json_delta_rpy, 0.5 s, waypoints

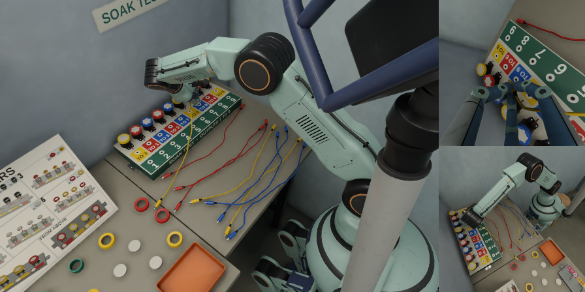R 605 -76 104, 10 -63 -77, -10 76 -64, 4, tips 0 -7 145, 10 6 146, -10 6 146. Base. Camera -1 489 781, 43 -49 -76, -77 -64 -3

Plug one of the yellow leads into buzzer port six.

{"arm": {"position": {"x": 11.7, "y": -3.5, "z": 7.3}, "rotation": {"roll": 21.4, "pitch": 3.2, "yaw": -0.5}, "grip": 0.21, "thumb": {"thumb_x": 0.0, "thumb_y": 24.4, "thumb_z": -17.6}, "index": {"index_x": -34.0, "index_y": -16.0, "index_z": -30.0}, "middle": {"middle_x": 34.0, "middle_y": -16.0, "middle_z": -29.0}}, "base": {"forward": 0.1, "left": 0.0, "turn_left": 0.0}}
